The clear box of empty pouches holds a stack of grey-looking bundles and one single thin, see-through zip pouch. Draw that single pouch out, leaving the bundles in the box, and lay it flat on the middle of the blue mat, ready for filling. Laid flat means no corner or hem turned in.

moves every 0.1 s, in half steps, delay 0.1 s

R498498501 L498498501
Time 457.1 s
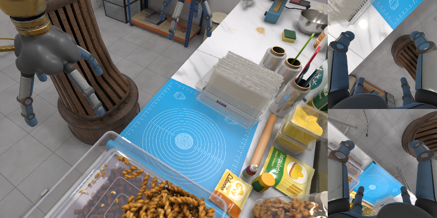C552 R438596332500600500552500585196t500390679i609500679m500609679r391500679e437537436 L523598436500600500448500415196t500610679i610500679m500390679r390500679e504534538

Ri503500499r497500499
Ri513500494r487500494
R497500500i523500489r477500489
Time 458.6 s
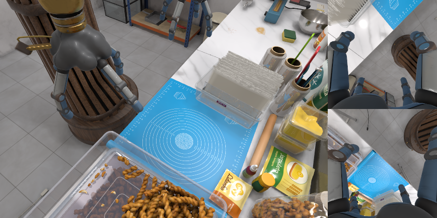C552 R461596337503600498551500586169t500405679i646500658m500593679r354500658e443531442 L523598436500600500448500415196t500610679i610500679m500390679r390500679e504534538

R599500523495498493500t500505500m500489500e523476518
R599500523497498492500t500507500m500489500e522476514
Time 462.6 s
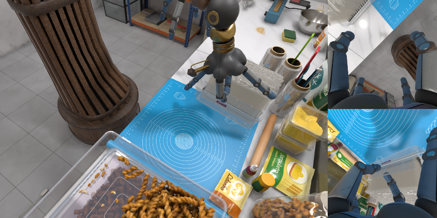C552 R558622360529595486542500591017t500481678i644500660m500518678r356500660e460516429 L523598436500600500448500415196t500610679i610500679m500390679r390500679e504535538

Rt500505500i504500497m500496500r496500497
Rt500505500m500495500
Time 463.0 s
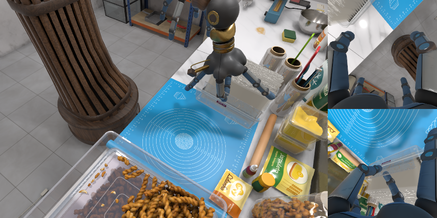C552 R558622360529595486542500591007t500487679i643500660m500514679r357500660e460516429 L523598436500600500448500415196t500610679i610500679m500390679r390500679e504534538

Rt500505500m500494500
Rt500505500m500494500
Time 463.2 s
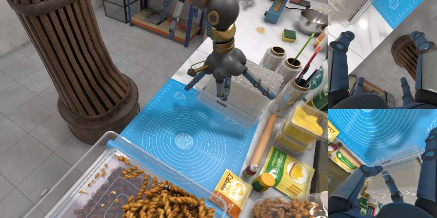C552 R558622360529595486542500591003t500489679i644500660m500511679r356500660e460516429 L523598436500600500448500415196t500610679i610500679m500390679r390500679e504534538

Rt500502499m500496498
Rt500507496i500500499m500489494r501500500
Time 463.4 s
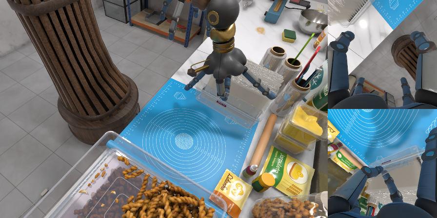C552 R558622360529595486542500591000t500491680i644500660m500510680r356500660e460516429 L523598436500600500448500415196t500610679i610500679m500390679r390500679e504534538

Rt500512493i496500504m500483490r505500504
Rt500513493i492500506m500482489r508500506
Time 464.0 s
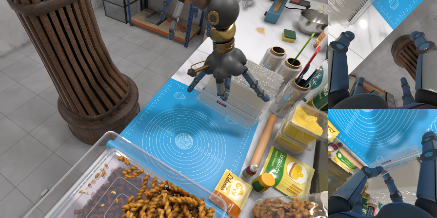C552 R558622360529595486542500591000t500491679i633500668m500509680r373500672e460516429 L523598436500600500448500415196t500610679i610500679m500390679r390500679e504535538

R493494500i494500504
Ri493500504
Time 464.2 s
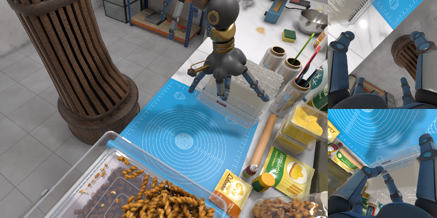C552 R558621360529595486542500591000t500491679i628500671m500509680r373500672e460516429 L523598436500600500448500415196t500610679i610500679m500390679r390500679e504535538

Rr497500498
Ri497500502
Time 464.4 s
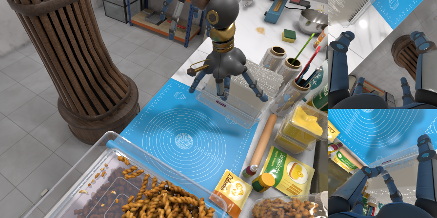C552 R558621360529595486542500591000t500491679i623500674m500509680r376500674e459516430 L523598436500600500448500415196t500610679i610500679m500390679r390500679e504535538

Ri497500501
hold
R496486498i499500500
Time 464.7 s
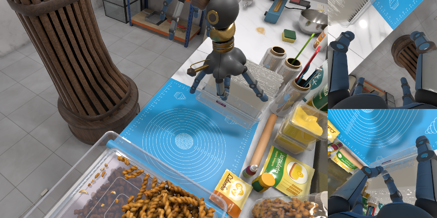C552 R558621360529595486542500591000t500491679i621500675m500509680r374500673e459516430 L523598436500600500448500415196t500610679i610500679m500390679r390500679e504535538

R496468498i497500501
R496448501i496500502
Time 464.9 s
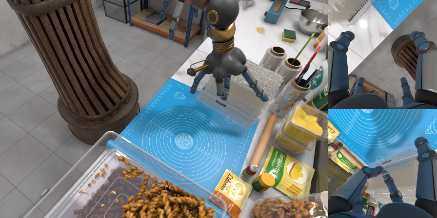C552 R558620360529595486542500591000t500491679i620500675m500509680r374500673e459516430 L523598436500600500448500415196t500610679i610500679m500390679r390500679e504535538

R496434501e510482525
R498426501i497500501e513476522
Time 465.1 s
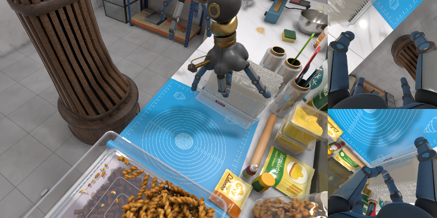C552 R557615360529595486542500591000t500491679i619500676m500509680r374500673e460515433 L523598436500600500448500415196t500610679i610500679m500390679r390500679e504535538

R497422500e512476521
R496428498e511478516
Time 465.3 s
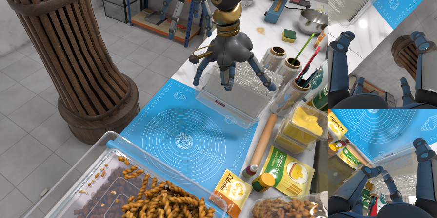C552 R558607360530594486542500591000t500491679i616500677m500509680r374500673e461513437 L523598436500600500448500415196t500610679i610500679m500390679r390500679e504534538

R497438500e512478511
R497462500e511484502
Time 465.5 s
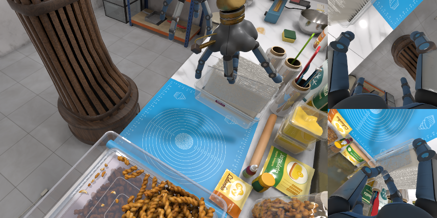C552 R557599360530594486542500591000t500491679i615500677m500509680r374500673e462511441 L523598436500600500448500415196t500610679i610500679m500390679r390500679e503534538

R497484500
hold
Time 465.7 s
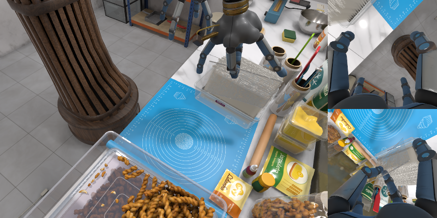C552 R557594360530595486542500591000t500491679i615500677m500509680r374500673e462510442 L523598436500600500448500415196t500610679i610500679m500390679r390500679e504534538

hold
hold
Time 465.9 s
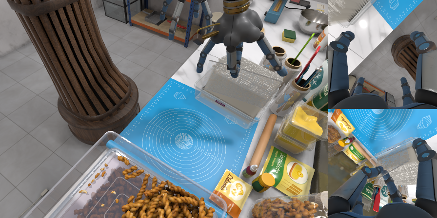C552 R557594360529595486542500591000t500491679i615500677m500509680r374500673e463509442 L523598436500600500448500415196t500610679i610500679m500390679r390500679e504534538

hold
hold
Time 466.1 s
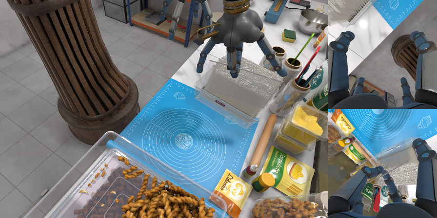C552 R557594360529595486542500591000t500491679i615500677m500509680r374500673e463509442 L523598436500600500448500415196t500610679i610500679m500390679r390500679e504534538

R483500483500510500500
R468500464500520500500
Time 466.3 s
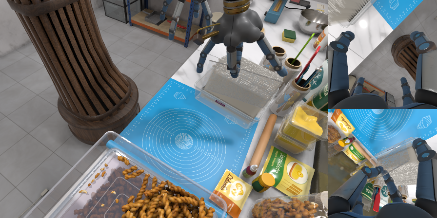C552 R557594360529595486543500590000t500491679i615500677m500509680r374500673e463510442 L523598436500600500448500415196t500610679i610500679m500390679r390500679e504534538

R458502451499528498500
R456504448500532497500e504498485
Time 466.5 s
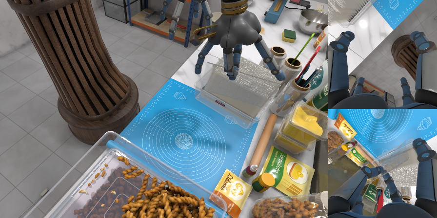C552 R554594356528595484549500587000t500491679i615500677m500509680r374500673e462510442 L523598436500600500448500415196t500610679i610500679m500390679r390500679e504534538

R459508448505534497500
R465508454507536495500
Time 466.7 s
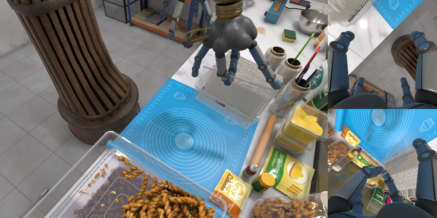C552 R549595349527594481562499579000t500491679i615500677m500509680r374500673e462510440 L523598436500600500448500415196t500610679i610500679m500390679r390500679e503534538

R467510457507536493500
R471510462506534491500
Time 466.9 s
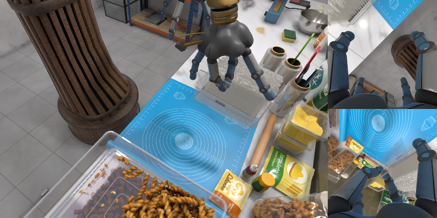C552 R546596345526594480570496572000t500491679i615500677m500509680r374500673e462510439 L523598436500600500448500415196t500610679i610500679m500390679r390500679e503534538

R473512465506534491500
R474514467506536491500e508492480
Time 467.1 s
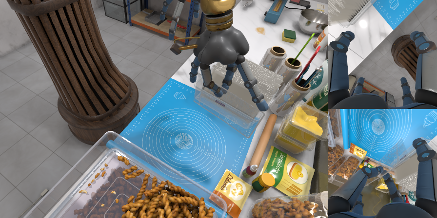C552 R543598341526594479578492561000t500491679i615500677m500509680r374500673e462511438 L523598436500600500448500415196t500610679i610500679m500390679r390500679e503534538

R475514468506536491500e507492483
R479514473505534489500e504496485
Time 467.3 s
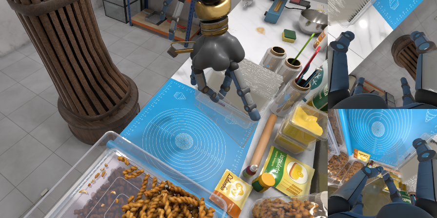C552 R540599337527594477586488550000t500491679i615500677m500509680r374500673e463510437 L523598436500600500448500415196t500610679i610500679m500390679r390500679e503534538

R480516475505534489500e502500486
R481516477504534488500e502500489
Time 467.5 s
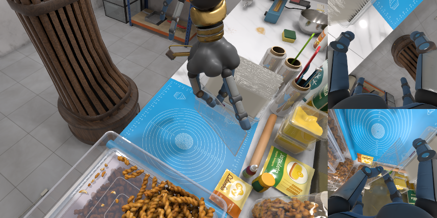C552 R538601334527593476591483538000t500491679i615500677m500509680r374500673e463510436 L523598436500600500448500415196t500610679i610500679m500390679r390500679e503534538

R482516478502536489500
R483516483502536489500
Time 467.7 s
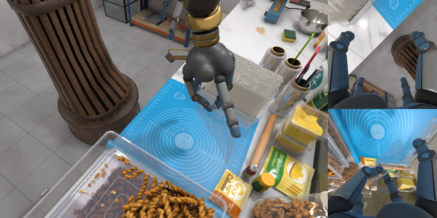C552 R537603331528592474594478525000t500491679i615500677m500509680r374500673e463510435 L523598436500600500448500415196t500610679i610500679m500390679r390500679e503534538

R484518484502534489500
R484518484499534488500
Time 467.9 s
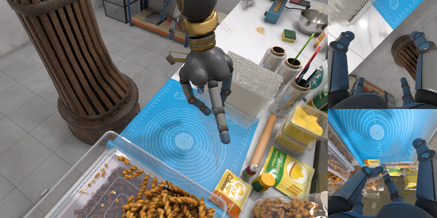C552 R535605329528591471596474511000t500491679i615500677m500509680r374500673e463510435 L523598436500600500448500415196t500610679i610500679m500390679r390500679e503534538

R485518486499534488500e500498497
R485518489499534488500e502496496
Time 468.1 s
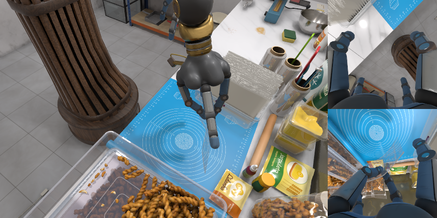C552 R534607327528590467595470498000t500491679i615500677m500509680r374500673e463511436 L523598436500600500448500415196t500610679i610500679m500390679r390500679e503534538

R487516492496536488500e502500499
R487518495496536488500
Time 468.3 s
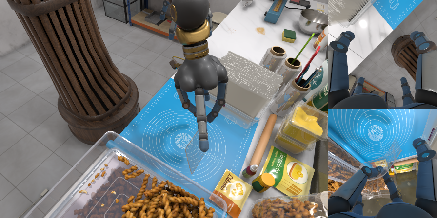C552 R532610325527588462592465483000t500491679i615500677m499509680r374500673e463510437 L523598436500600500448500415196t500610679i610500679m500390679r390500679e503534538

R488518496496534488500
R486518498495534489500
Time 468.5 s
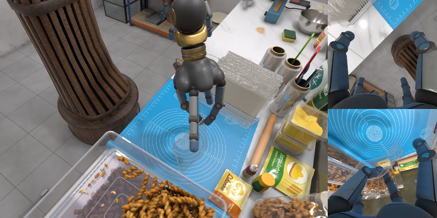C552 R531612325526587458588461474000t500491679i615500677m499509680r374500673e463510437 L523598436500600500448500415196t500610679i610500679m500390679r390500679e503534538

R486518500494534487500
R483516504494532487500
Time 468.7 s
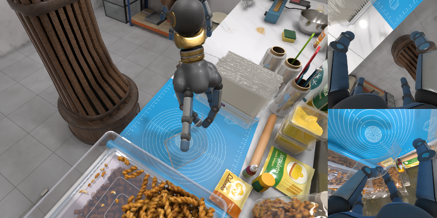C552 R530614324524585454582457463000t500492679i615500677m499509680r374500673e462511438 L523598436500600500448500415196t500610679i610500679m500390679r390500679e503534538

R482516510492526489500e494506512
R479520515492520489500
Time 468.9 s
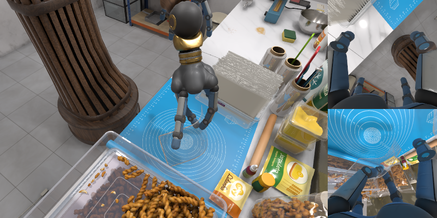C552 R528616325521582447573451453000t500492679i615500677m500510680r374500673e461512441 L523598436500600500448500415196t500610679i610500679m500390679r390500679e503534538

R470530523490512485500
R458540531487504482500
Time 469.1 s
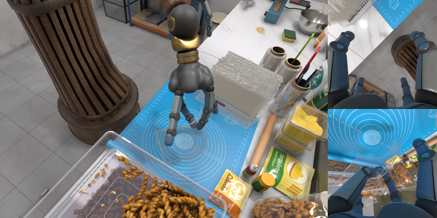C552 R526619327522579443567446450000t500492679i615500677m500510680r374500673e458515445 L523598436500600500448500415196t500610679i610500679m500390679r390500679e504534538

R447550539485500479500
R440556544484500474500
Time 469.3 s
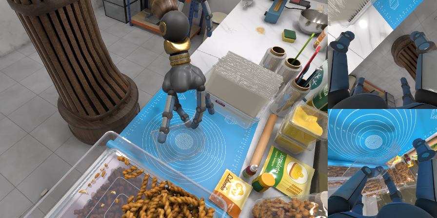C552 R523622329525576440564441451000t500492679i615500677m500510680r374500673e454518448 L523598436500600500448500415196t500610679i610500679m500390679r390500679e504534538

R442554543484500474500
R448550537487500478500
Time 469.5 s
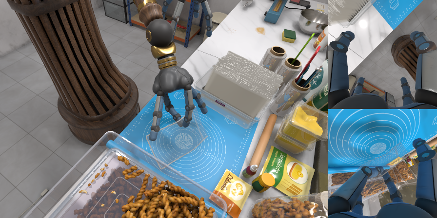C552 R517628334532570436558432455000t500492679i615500677m500510680r374500673e444527455 L523598436500600500448500415196t500610679i610500679m500390679r390500679e504534538

R458544531491500480500
R464538525490500482500
